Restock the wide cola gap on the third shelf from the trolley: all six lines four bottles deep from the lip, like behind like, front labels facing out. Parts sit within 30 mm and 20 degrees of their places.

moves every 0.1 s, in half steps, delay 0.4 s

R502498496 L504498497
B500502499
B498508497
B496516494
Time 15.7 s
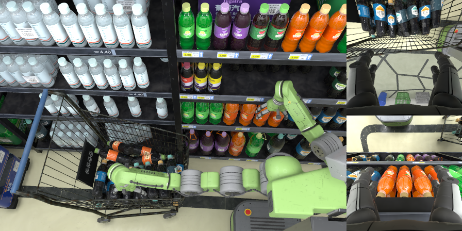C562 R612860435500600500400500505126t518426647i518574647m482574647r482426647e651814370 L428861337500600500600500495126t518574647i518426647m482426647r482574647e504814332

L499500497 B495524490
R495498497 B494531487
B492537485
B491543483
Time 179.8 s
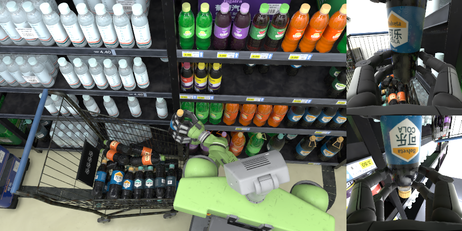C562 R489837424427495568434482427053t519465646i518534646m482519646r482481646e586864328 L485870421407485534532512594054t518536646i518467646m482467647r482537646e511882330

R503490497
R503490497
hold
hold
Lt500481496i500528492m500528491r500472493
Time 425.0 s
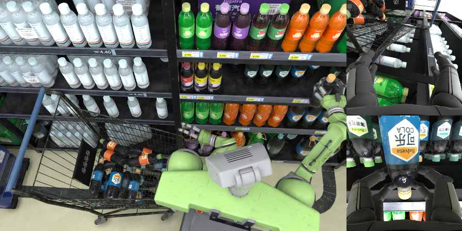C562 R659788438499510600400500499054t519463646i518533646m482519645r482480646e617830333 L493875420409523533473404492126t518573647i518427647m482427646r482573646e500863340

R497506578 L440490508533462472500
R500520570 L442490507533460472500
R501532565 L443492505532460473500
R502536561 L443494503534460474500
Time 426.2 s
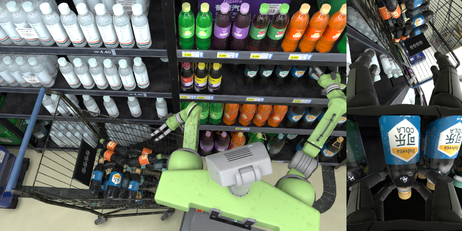C562 R663801474494508600400500494054t519463646i518533646m482519646r482480646e625825353 L459873423428569493472461412126t518573647i518427647m482427646r482573646e498856355

L452500487532458475500
L452496487532458475500
L455496484532458475500
L458498480532458475500
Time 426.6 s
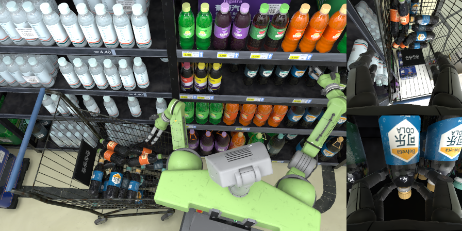C562 R663801475494508600400500494054t518463646i518533646m482519646r482480646e626829355 L448874421447584492499489401126t518573647i518427647m482427646r482573646e492849356

Ri500450473r500542477 L458496478529458477500
L458494478529456477500
L459494476529456477500
L461494475530456475500
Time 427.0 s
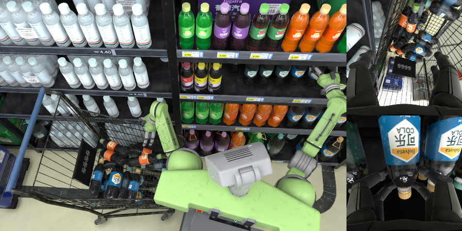C562 R663801475494508600400501494054t518463646i518533646m482519646r482480646e626828355 L439874418465594498529509405126t518573647i518427647m482427646r482573646e487846354

Rm500460478 L462494473528456474500
L464492472525456476500
L467492470525454476500
L467492470525454476500e488498482
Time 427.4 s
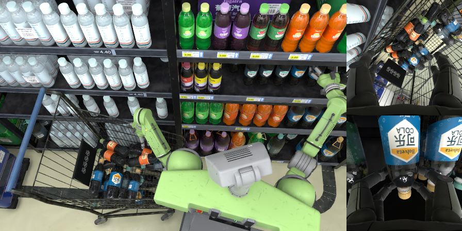C562 R663801475494508600400501494054t518463646i518533645m482518646r482479646e626829355 L431873414481598510561520423126t518573647i518427647m482427646r482573646e484843351

L467490468524454473500e487502488
L467488468524456473500e487498486
L471488469521458475500e492498485
L475490470518462478500e492504485
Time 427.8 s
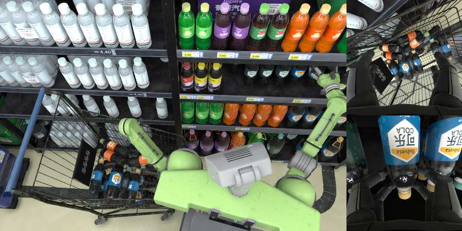C562 R663801475494508600400501494054t518463646i518533645m482519646r482479646e626829355 L425872410492597522583519447126t518573647i518427647m482427646r482573646e482841348

L482492476515470483500e493504488
L486492484511480489500e496500491
L492494490506488493500e498498493
Le499498498
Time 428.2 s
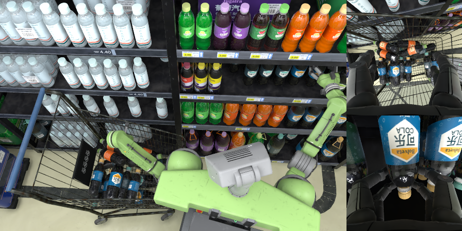C562 R663801475494508600400501494054t518463646i518533645m482519646r482479646e626828355 L418869404501593537597508479126t518573647i518427647m482427646r482573646e479841344

hold
L501500498500500500500
hold
hold
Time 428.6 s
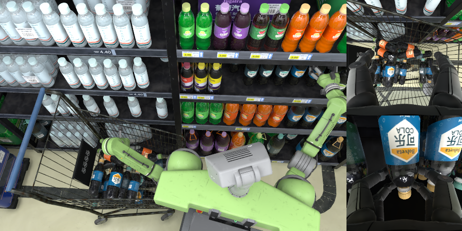C562 R663801475494508600400501494054t518463646i518533645m482519646r482479646e626829355 L416868401502590544600501493126t518573647i518427647m482427646r482573646e478841343

R501498498500500500500
hold
hold
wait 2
R499496498
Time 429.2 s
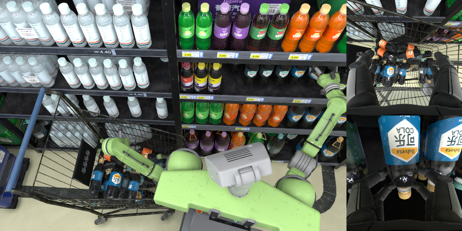C562 R663801475494508600400501494054t518463646i518533645m482518646r482479646e626828355 L416868401502590544600501493126t518573647i518427647m482427646r482573646e478841342

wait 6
Rt500537486m500461479r500542478
R499498498t500527492i500462485m500471487r500531487 L499504498t500497500i500503500m500504500r500496500
Rt500508499i500488498m500491498r500510498 L499520498498502493500t500491500i500509500m500509500r500490500
Rt500499500i500500501m500500501r500500499 L497542497495504488500t500489500i500511500m500512500r500488500
Rt500499500i500501500m500501499r500499499 L499570496490506483500t500490500i500511500m500511500r500488500
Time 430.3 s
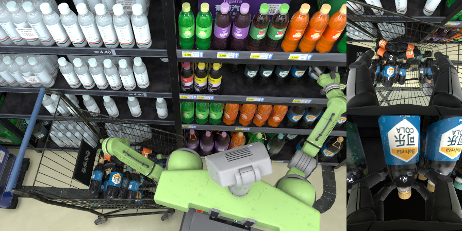C562 R663801475494508600400501494054t518463646i518533645m482519646r482479646e626828356 L416868401502590544600501493126t518573647i518427647m482427646r482573646e478841342

Rt500499500i500501500m500501499r500499499 L506594493487508478500t500493500i500510500m500511500r500488500
Rt500499500m500501499r500499500 L518610488484508475500t500495500i500511500m500511500r500488500
Rt500497500i500503500m500506500r500495500 L529616485482506476500t500495500i500511500m500511500r500488500
Rt500496500i500504500m500512500r500488500e499498502 L536618481479504480500t500494499i500511499m500511500r500495500e496534507
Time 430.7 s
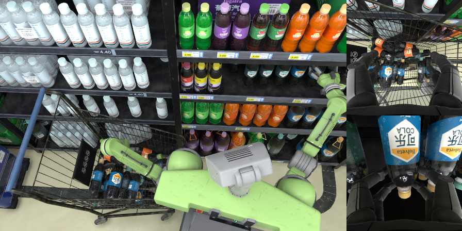C562 R663801475494508600400501494059t519460646i518535646m482521647r482477647e626828356 L416874401508591541599495491109t518563647i518438647m482438647r482562647e477841343

R502498492t500497501i500503500m500514500r500486500 L542616476478504482500t500492499i500504499m500505500r500495500
R503498474i500499500r500491500 L547614473480506482500t500492500i500504500m500504500r500496500
R500492454i500499500 L548612476480506482500t500498500m500501500r500499500
R495490434 L550614474478504482500t500493500i500518498m500518498r500484498
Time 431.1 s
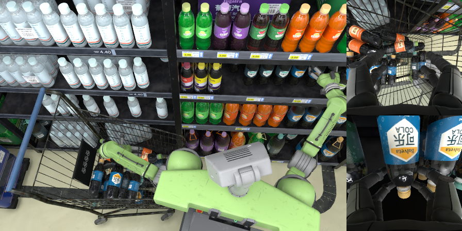C562 R663801475494508600400501494064t519457646i518537646m482525646r482473647e626828356 L421898398527592529596476487088t518555647i518451647m482451647r482548647e473845345

R490488423t500502500 L550608476478502484500t500499500i500501500m500501500r500498500
R481492404t500503500 L547598480481502485500t500497500
R469496392t500504500 L540586482483502487500
R450498395498496499500t500504500 L529562485488500491500t500498500i500497500r500503500
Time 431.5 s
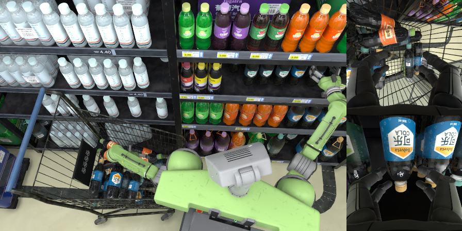C562 R663800467495508600400501495067t519455647i518538646m482536646r482462647e625831350 L432925392542590511591459489070t518546647i518460646m482460647r482541646e471853348

R427498412494492500500t500505500 L520540489491500494500
R400498448490490499500 L510520494
R377500479488486499500 L503508497
R369500493486484498500 L501502498500500500500
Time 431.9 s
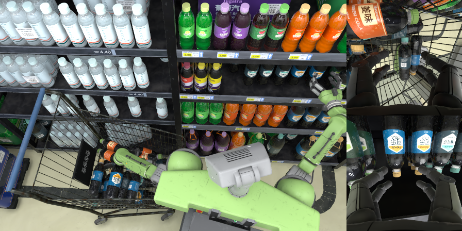C562 R658799449495508600400501495064t519458647i518538646m482537646r482462647e620837341 L441942389551586499586449494070t518544647i518458647m482458647r482542647e468856351

R371500496486484498500
R381500495488486499500
R398500495490488499500
R423498494492490500500
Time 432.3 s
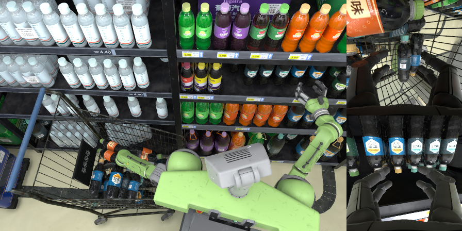C562 R636799440488515598401501488060t519462647i518538646m482537646r482462647e611841332 L442946387553585497585447495070t518543647i518457647m482457647r482543647e467857352

R452498495494494500500
R476500498
R492500498
R499500498500498500500
